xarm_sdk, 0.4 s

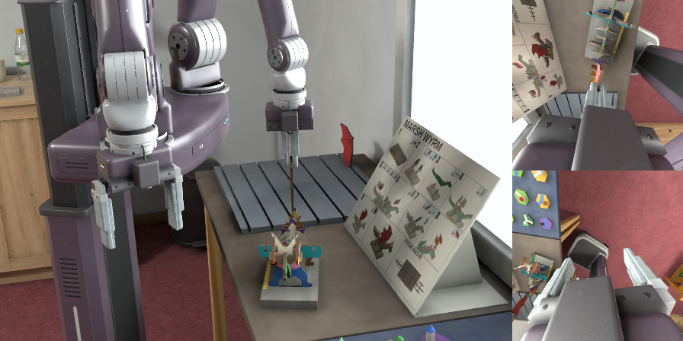R 166 -440 288, 0 0 -100, -71 -71 0, 94. L 291 57 219, 1 1 -100, -98 -20 -1, 4. Base. Camera 553 -1306 719, -23 91 -35, 97 23 -4
right.set_servo_cartesian([165.6, -440.1, 287.8, 180.0, -0.1, -44.8])
right.set_gripper_position(850)
left.set_servo_cartesian([290.7, 56.5, 219.2, -179.4, 0.4, -78.5])
left.set_gripper_position(39)
base.move(0.0, 0.0, 0.0)

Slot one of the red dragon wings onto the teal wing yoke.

right.set_servo_cartesian([165.5, -440.3, 287.6, 180.0, -0.2, -44.8])
left.set_servo_cartesian([260.7, -41.9, 216.0, -178.2, -0.3, -81.6])
left.set_gripper_position(0)
base.move(-0.2, -0.1, 0.0)
